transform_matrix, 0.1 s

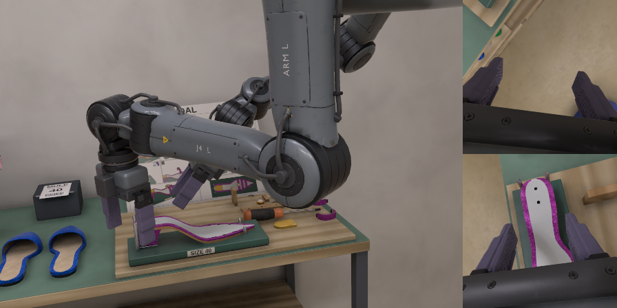R 464 37 138, 44 47 -77, 73 -69 0, 66. L 396 239 152, 4 -6 -100, -99 13 -5, 94. Base. Camera -291 793 504, 60 -76 -25, -79 -61 -7
right matrix: 0.525 0.728 0.441 0.464 0.557 -0.686 0.469 0.037 0.644 0.000 -0.765 0.138; gripper: 0.066
left matrix: -0.127 -0.991 0.042 0.396 -0.991 0.125 -0.055 0.239 0.050 -0.048 -0.998 0.152; gripper: 0.094
base: 0.000 0.000 0.000

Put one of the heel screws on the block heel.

right matrix: 0.531 0.728 0.434 0.464 0.557 -0.686 0.468 0.034 0.639 -0.006 -0.769 0.138; gripper: 0.063
left matrix: -0.127 -0.991 0.042 0.395 -0.991 0.125 -0.055 0.239 0.049 -0.048 -0.998 0.152
